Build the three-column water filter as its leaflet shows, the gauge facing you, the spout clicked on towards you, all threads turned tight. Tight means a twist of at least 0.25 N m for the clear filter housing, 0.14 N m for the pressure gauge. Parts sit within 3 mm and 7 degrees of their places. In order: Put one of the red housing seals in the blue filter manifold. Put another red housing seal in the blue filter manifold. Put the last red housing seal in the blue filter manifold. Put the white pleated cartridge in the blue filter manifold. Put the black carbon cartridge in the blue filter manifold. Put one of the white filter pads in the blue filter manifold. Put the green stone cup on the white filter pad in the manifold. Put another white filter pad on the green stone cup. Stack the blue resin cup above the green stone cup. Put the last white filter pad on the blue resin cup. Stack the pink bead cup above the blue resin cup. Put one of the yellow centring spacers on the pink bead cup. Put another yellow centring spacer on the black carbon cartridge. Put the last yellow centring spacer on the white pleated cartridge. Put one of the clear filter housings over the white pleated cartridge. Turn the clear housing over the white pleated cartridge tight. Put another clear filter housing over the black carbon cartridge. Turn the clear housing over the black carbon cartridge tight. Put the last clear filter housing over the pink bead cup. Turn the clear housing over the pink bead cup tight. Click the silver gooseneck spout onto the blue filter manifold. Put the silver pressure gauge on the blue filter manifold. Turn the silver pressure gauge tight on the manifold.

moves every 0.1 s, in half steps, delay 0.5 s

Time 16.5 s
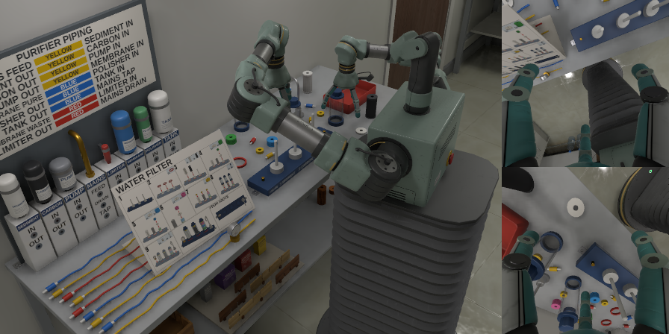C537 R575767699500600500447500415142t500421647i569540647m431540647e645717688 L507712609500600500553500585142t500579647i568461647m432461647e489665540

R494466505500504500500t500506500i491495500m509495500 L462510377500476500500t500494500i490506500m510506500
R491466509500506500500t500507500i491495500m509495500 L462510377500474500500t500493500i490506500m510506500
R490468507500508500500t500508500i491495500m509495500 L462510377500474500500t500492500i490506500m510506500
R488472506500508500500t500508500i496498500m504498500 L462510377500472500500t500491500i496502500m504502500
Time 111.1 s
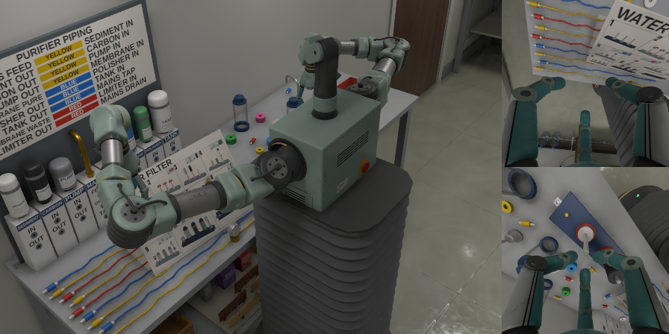C537 R542756680500600499457499410026t500478645i518511644m483509645e612704676 L405723524500600500503500600069t500543647i537479647m463479647e425689461

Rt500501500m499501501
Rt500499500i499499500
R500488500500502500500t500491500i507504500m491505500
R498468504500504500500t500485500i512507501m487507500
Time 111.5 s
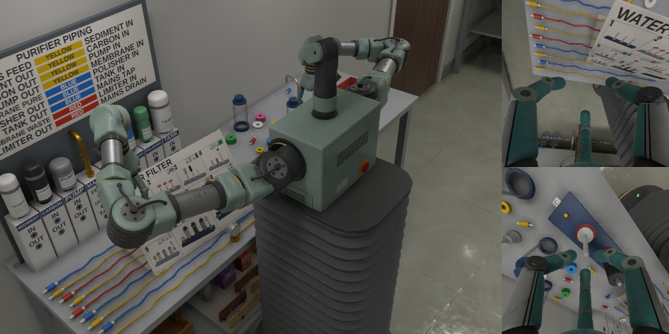C537 R542756680500600499456499410030t500476647i521512646m481511646e613704676 L405723524500600500503500600069t500543647i537479647m463479647e425689461

R494456513500512500500i511507500
R490456520500522500500
R485466531500536500500i503502500m497502500
R479476539500552500500
R478484540500558500500
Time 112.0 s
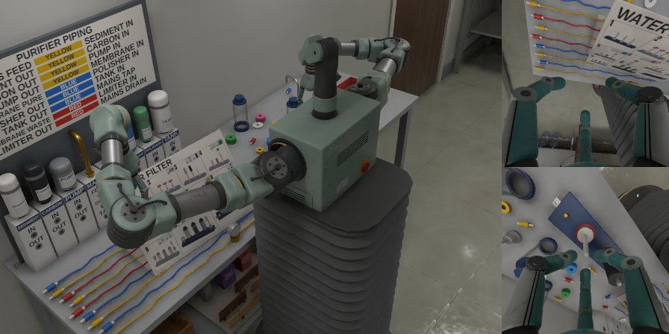C537 R542755680500600499456499410037t500473647i523513646m478513647e612704676 L405723524500600500503500600069t500543647i537479647m463479647e425689461

R479492539500554500500
R484502532500542500500
R489514523502526501500
R494518513502514501500
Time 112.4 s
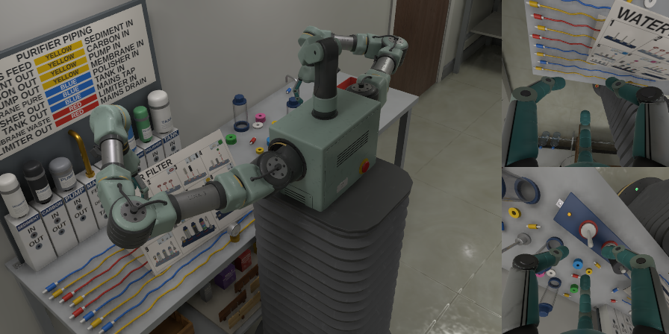C537 R541749684499600499445499416057t500463647i531518646m468518647e610703677 L405723524500600500503500600069t500543647i537479647m463479647e425689461

hold
hold
hold
B500499501
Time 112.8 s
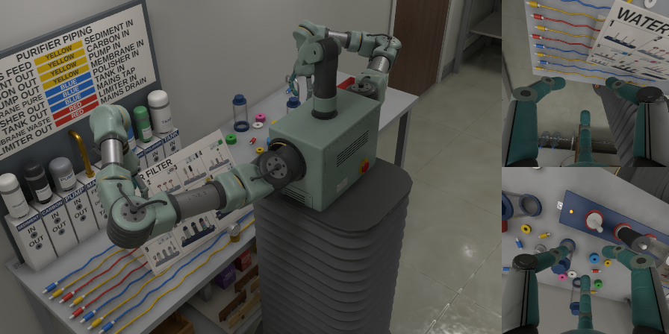C537 R536748691499600499419499441058t500463647i532519647m468518647e604704680 L405723524500600500503500600069t500543647i537479647m463479647e425689461

R503498499 B497495511
B493488529
B490480545
B488477552
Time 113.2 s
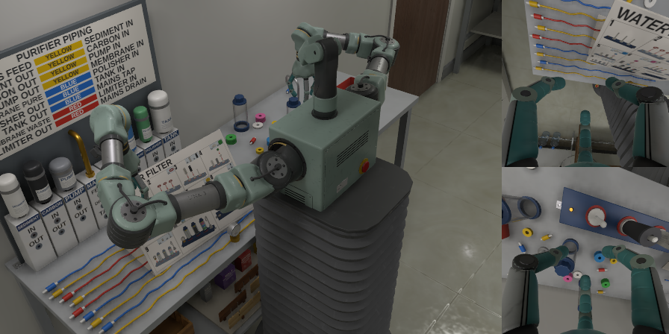C537 R535750693499600500417499444058t500463647i532519647m468518647e604704680 L405723524500600500503500600069t500543647i537479647m463479647e425689461

B489479548
B492485535
hold
hold
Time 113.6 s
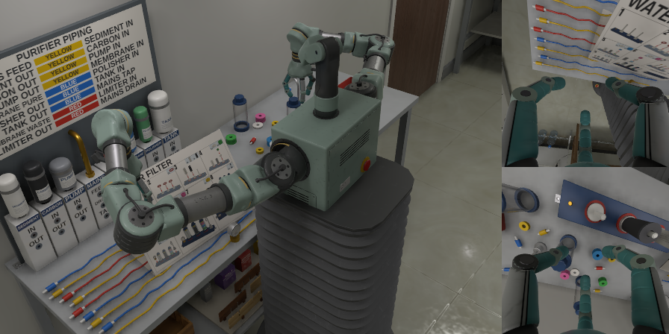C537 R529750693499600500422499438058t500463647i532519647m468518647e599704686 L411724515500600501496499600069t500543647i537479647m463479647e437689454

hold
hold
hold
hold
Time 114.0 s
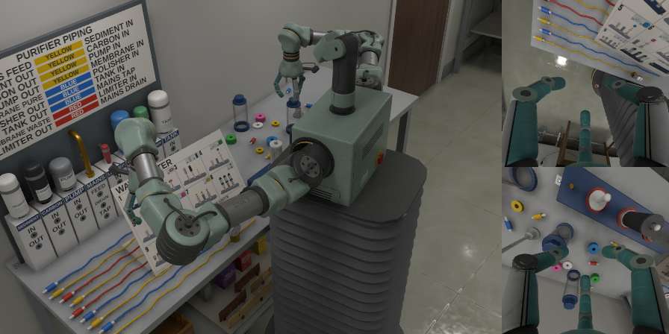C537 R523750695499600499428498430058t500463647i532519647m468518647e591704694 L425722506499600500485500599069t500543647i537479647m463479647e454689447

hold
hold
hold
hold
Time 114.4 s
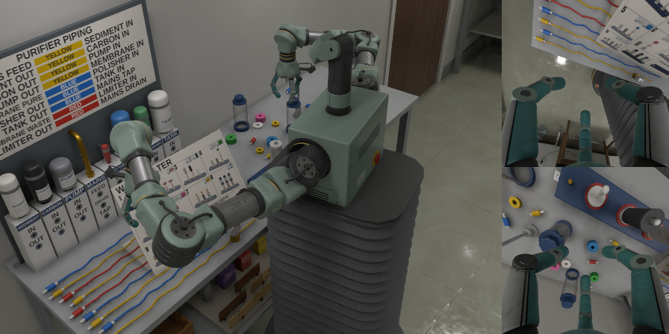C537 R521750694499600500428499430058t500463647i532519647m468518647e591704693 L422724505500600500486500599069t500543647i537479647m463479647e453689447

hold
hold
R489506515500502500500
R470516530500506500500
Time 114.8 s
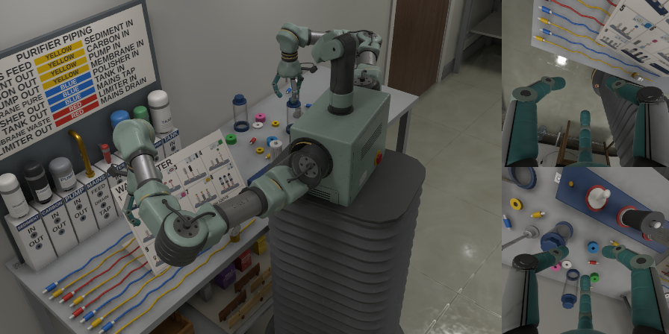C537 R522750695499600499428499430058t500463647i532519647m468518647e592704693 L423723506500600500486500599069t500543647i537479647m463479647e453689447

R448528551500514500500
R432536566500522500500
R423544578501528498500
R420548583503530500500
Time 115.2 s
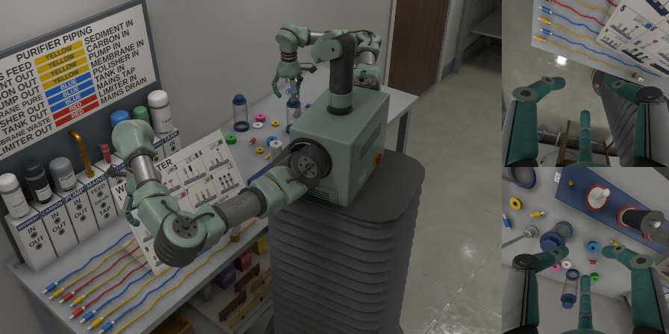C537 R522750694499600499428499430058t500463647i532519647m468518647e592704693 L423723506500600500486500599069t500543647i537479647m463479647e453689447

R421554581503530500500
R423562578502528501500
R433576568502524501500
R446586557503518500500
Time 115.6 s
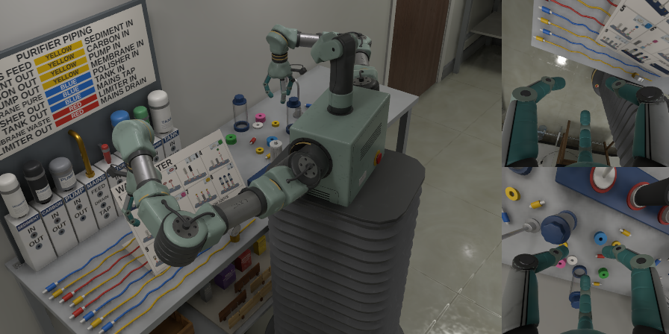C537 R510757706500600499420499440058t500463647i532519647m468518647e579707695 L423723506500600500486500599069t500543647i537479647m463479647e453689447

R467594535
R484594518
R496578505
R502554501
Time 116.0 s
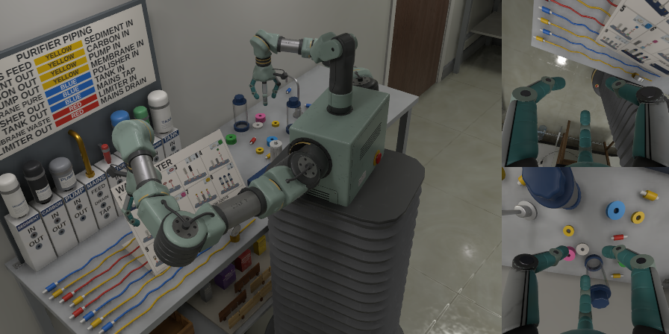C537 R495768721500600499411499454058t500463647i532519647m468518647e561712694 L423723506500600500486500599069t500543647i537479647m463479647e453689447

R501528498
hold
hold
hold
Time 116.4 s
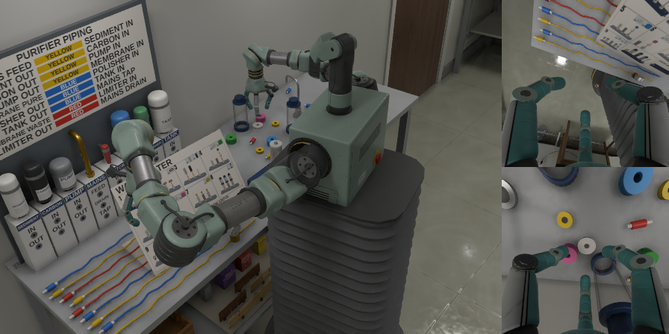C537 R491785726501600499409501458058t500463647i532519647m468518647e552721691 L423723506500600500486500599069t500543647i537479647m463479647e453689446

hold
hold
hold
hold
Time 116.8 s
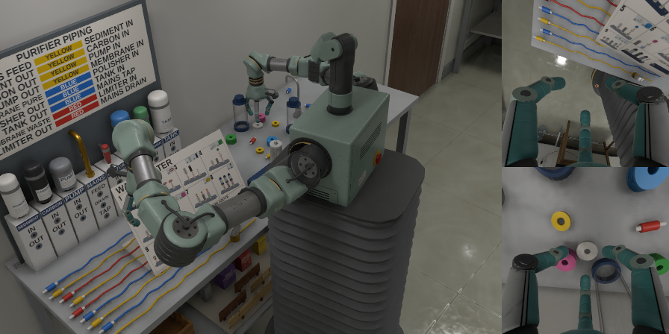C537 R491789725500600500409500458058t500463647i532519647m468518647e552723690 L423723506500600500486499599069t500543647i537479647m463479647e453689446

R504514501
R504532501500502503500
R504550501
R503550500
R501540498
R501524498
R502510497
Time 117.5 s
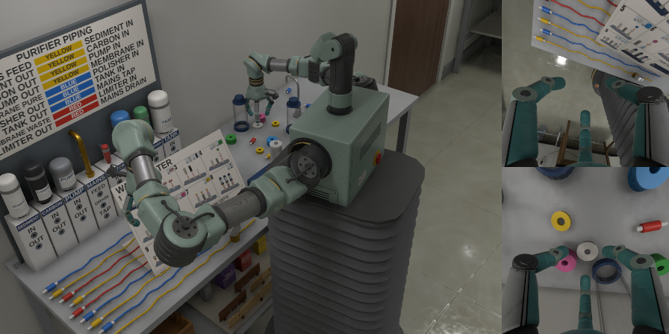C537 R491792726500600500409500458058t500463647i532519647m468518647e552724690 L423723506500600500486499599069t500543647i537479647m463479647e453689446

R503502500500500500500
hold
hold
hold
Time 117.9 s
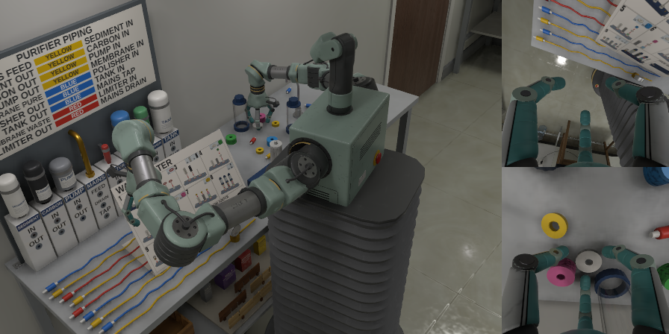C537 R491800726499600500409499459058t500463647i532519647m468518647e551729689 L423723506500600500486500599069t500543647i537479647m463479647e453689446

Rt500508500i493496500m507496500
Rt500512500i490494500m510494500
Rt500512500i490494500m510494500
Rt500502499i498499499m502499499
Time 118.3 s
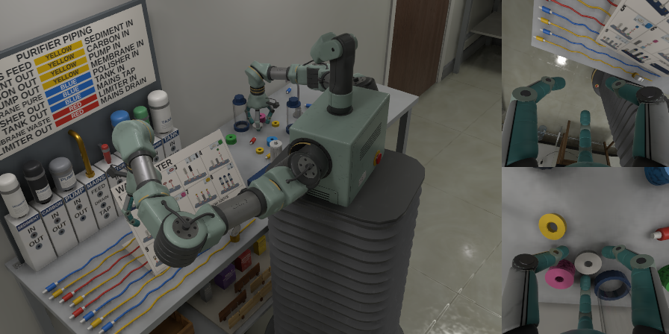C537 R491800726499600500409499459058t500463647i532518646m468518647e550729689 L423723505500600501486499599069t500543647i537479647m463479647e453689446

Rt500502499i495498498m505497498
Rt500501498i494497497m506497497
R506490499t500504499i492496498m508496498
R506468499
R503434500i493498498
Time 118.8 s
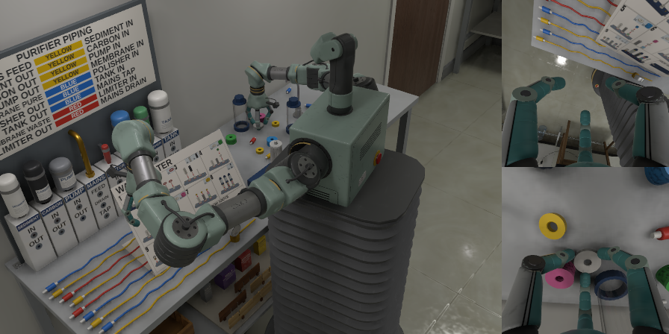C537 R491800726499600500409499459041t500474647i526514647m474514647e550729689 L423723505500600500486499599069t500543647i537479647m463479647e453689447

R501402498i493498498m507498498
R509384491500498500500
R520376483500494500500
R538382468500488500500
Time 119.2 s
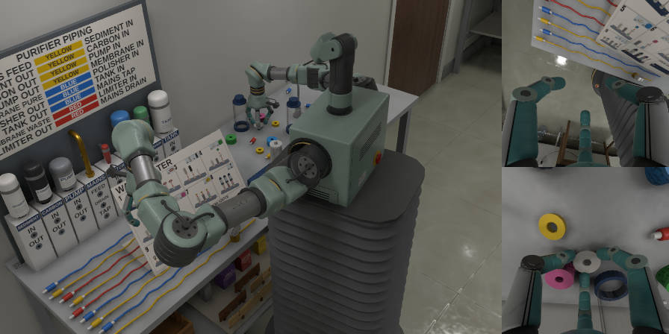C537 R491799726499600500409499459039t500474646i525513646m475513646e551728689 L423723506500600500486500599069t500543647i537479647m463479647e453689447

R556392454498482499500
R574410440498472499500
R585426428498464499500
R592444421498456499500
